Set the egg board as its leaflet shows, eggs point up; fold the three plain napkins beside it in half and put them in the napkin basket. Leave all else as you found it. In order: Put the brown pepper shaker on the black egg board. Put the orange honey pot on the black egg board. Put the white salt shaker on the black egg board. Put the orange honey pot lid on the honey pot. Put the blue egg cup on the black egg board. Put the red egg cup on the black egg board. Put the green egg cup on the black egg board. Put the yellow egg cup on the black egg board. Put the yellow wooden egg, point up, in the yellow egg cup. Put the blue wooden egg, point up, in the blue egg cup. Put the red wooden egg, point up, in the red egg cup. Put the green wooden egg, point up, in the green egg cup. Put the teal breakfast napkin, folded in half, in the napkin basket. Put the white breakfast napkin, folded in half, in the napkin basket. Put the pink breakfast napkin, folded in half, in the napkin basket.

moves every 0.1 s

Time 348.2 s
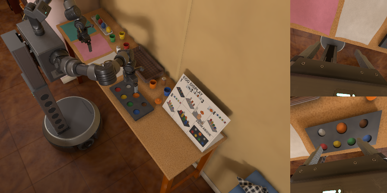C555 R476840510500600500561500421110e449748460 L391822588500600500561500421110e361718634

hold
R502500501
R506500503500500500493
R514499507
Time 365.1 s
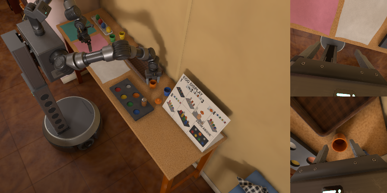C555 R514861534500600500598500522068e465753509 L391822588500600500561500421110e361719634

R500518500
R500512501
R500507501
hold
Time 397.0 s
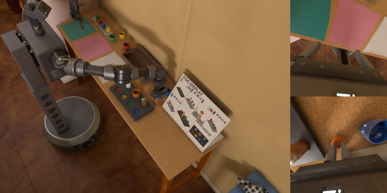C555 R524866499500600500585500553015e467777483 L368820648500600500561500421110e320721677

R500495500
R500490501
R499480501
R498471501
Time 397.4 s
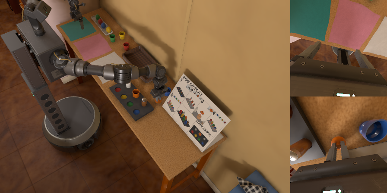C555 R524862499500600500584500554015e467774483 L368820648500600500561500421110e320721677

R498463501
R496462502499499500500
R489468504
R480477506
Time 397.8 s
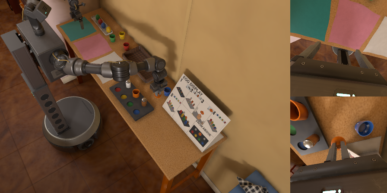C555 R522847500500600500584500554015e465766481 L368820648500600500561500421110e320721677

R470487508
R463494511
R459499512e487496473
R460500512
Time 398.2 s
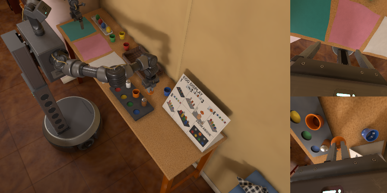C555 R507843504501600499584500554015e459764469 L368820648500600500561500421110e320721677

R460500512
R463500511
R469500509e493499488
R473501508e495497493
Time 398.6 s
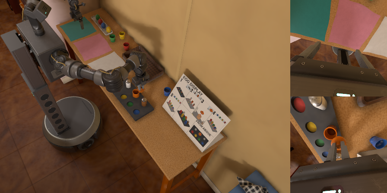C555 R492843508501600499584500554015e456765461 L368820648500600500561500421110e320721677

R479503506
R484506504
R491505503
R495504502
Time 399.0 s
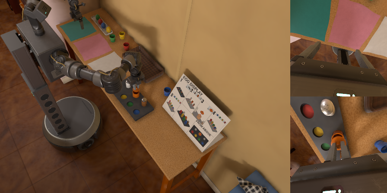C555 R485845510500600499584500554015e455765460 L368820648500600500561500421110e320721677

R497502501
hold
hold
hold
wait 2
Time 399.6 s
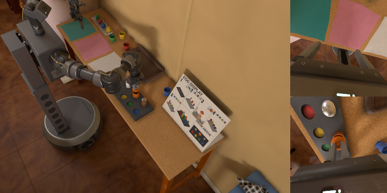C555 R484846510500600499584500554015e455766460 L368820648500600500561500421110e320721677

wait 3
R500500500
R501502499
R501504498
R500505498
R500505499
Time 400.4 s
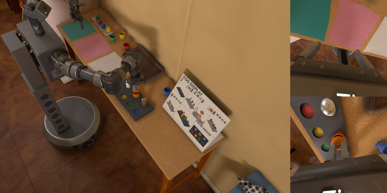C555 R484847510500600499584500554015e455766459 L368820648500600500561500421110e320721677

R500505500
R500505500
R500505500
R500505500
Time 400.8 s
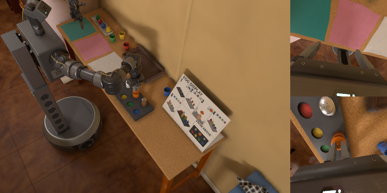C555 R484849510500600499584500554015e455767460 L368820648500600500561500421110e320721677

R499505500
R499505500
R500505500
R500505500
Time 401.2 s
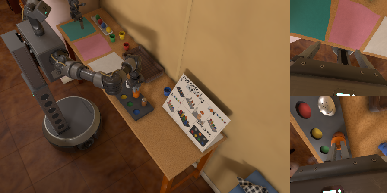C555 R484852510500600499584500554015e455768460 L368820648500600500561500421110e320721677

R500504500
R500503500
R500500500
hold
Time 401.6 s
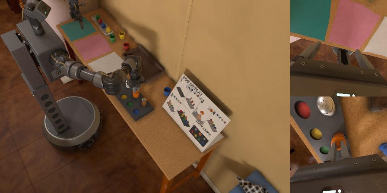C555 R484853510500600499584500554015e455769460 L368820648500600500561500421110e320721677

hold
hold
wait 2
R500500500500500500517
hold
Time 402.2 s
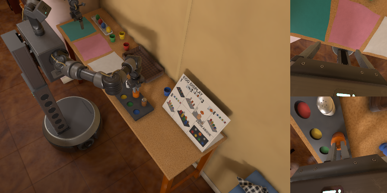C555 R484853510500600499584500554017e455769460 L368820648500600500561500421110e320721677

hold
hold
hold
hold
R499495500
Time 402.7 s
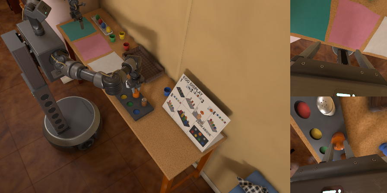C555 R484852510500600499584500554032e455769460 L368820648500600500561500421110e320721677

R500489500500500500506
R505483501
R512481502498500499513
R525488505495500497500
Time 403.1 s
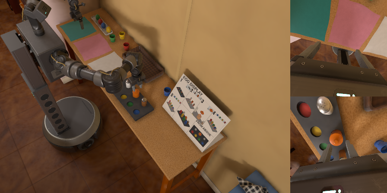C555 R488846510501600498584500554045e456766461 L368820648500600500561500421110e320721677

R538496508492500495508
R545500508491500494500
R547501508491500494507e516489545
R546501508491500494500
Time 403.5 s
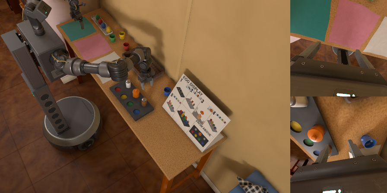C555 R507846514509598485584501554060e462761478 L368820648500600500561500421110e320721677

R546500508491500493507
R545501507491500494500
R546501507491500494505
R545505505492500494500
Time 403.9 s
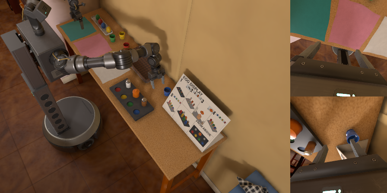C555 R526846517517595473584501554072e467762499 L368820648500600500561500421110e320721677

R542510502492500494500
R535517497493500495500
R529523494495500496500
R519527493e503536519
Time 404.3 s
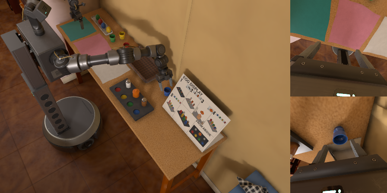C555 R540854516522591465584501554072e470773518 L368820648500600500561500421110e320721677

R511527494
R505524495
R503518497
R501512498
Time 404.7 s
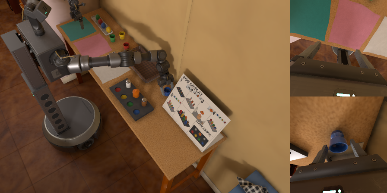C555 R542862514522591465584500554072e470784522 L368820648500600500561500421110e320721677

R500507500
R500503500
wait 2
R500500500
hold
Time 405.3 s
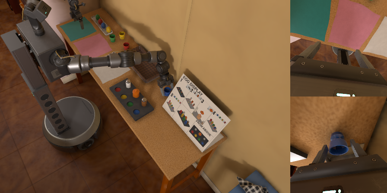C555 R542864514522591465584500554072e470786522 L368820648500600500561500421110e320721677

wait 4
R500500500500500500497
hold
hold
R500499500500500499497
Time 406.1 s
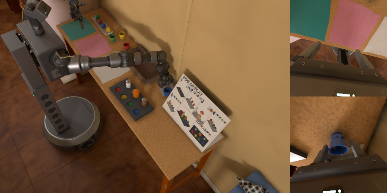C555 R542865514522591465584500554069e470786522 L368820648500600500561500421110e320721677

hold
R500499500500500500497
hold
R499500500500500500497
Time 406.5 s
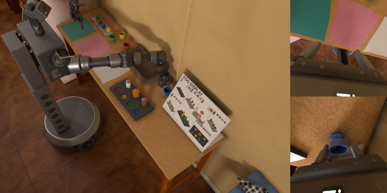C555 R542864514523591465584500554063e470785522 L368820648500600500561500421110e320721677

hold
R500500499500500500497
hold
R500500500500500500497
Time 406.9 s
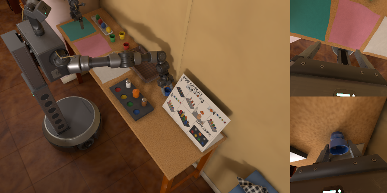C555 R542864514523591465584500554057e470785522 L368820648500600500561500421110e320721677

hold
R500500500500500500497
hold
R500500500500500500497
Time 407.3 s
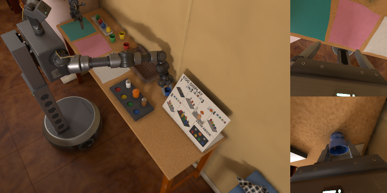C555 R542864514523591465584500554051e470785522 L368820648500600500561500421110e320721677

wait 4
R500498500 L500498500
R500494500e500495501 L500494500e500494500
R499486500e500488501 L500487500e500487500
R499479500e500481501 L499480500e500481500
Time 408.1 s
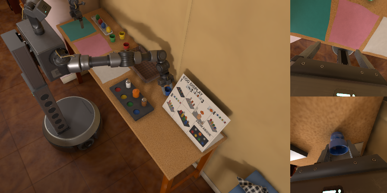C555 R542862514523591465584500554051e470783522 L368817648500600500561500421110e320718677

R499475499e500476500 L499475500e498477499
R499474500e500475500 L499474500e498477499
R500475500e500476500 L500476500e499477499
R500478500e500478500 L500479500e500479500
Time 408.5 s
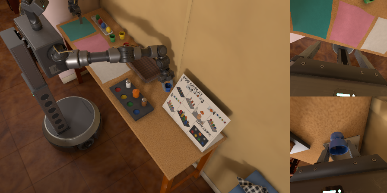C555 R542851514523591465584500554051e470772522 L368807648500600500561500421110e319708677

R500479500e500479501 L500479500e500479500
R500479500e500479501 L500479500e501479500
R499478500e500478501 L499479500e500479500
R499477500e500478500 L499478500e500479500
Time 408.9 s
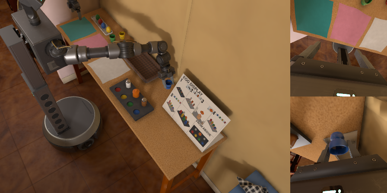C555 R542842514523591465584500554051e470763522 L368797648500600500561500421110e319699677

R500478499e500479500 L500479500e500479500
R500479500e500479501 L500480500e500479500
R500480500e500479501 L500480500e500480500
R500481500e500481501 L500482500e501481501
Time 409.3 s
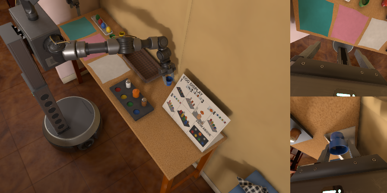C555 R542833514523591465584500554051e470754522 L368788648500600500561500421110e319690677

R499487500e500486502 L499488500e504484502
L499495500
hold
hold
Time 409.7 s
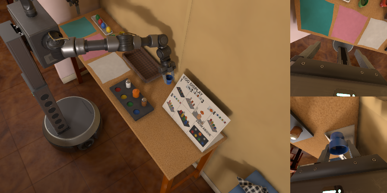C555 R542830514523591465584500554051e470750522 L368786648500600500561500421110e321686678

hold
hold
R495500497
R491501493
